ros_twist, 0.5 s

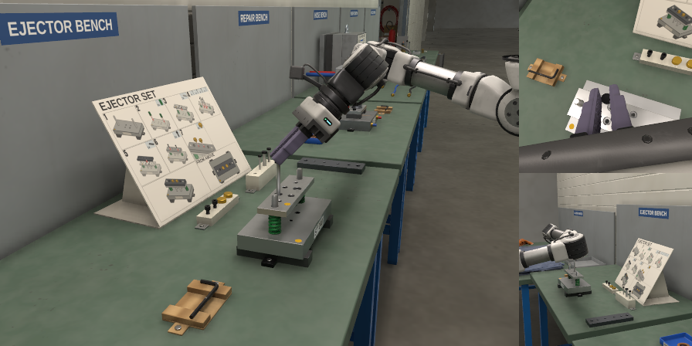R 606 415 180, 53 48 -70, 68 -73 2, 12. Base. Camera 158 1130 435, 54 -78 -32, -83 -56 -2

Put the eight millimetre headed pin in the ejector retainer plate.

twist: {linear: {x: 0.000, y: 0.001, z: -0.008}, angular: {x: 0.00, y: 0.00, z: 0.00}}
gripper: {position: 0.000}
cmd_vel: {linear: {x: 0.000, y: 0.000}, angular: {z: 0.000}}
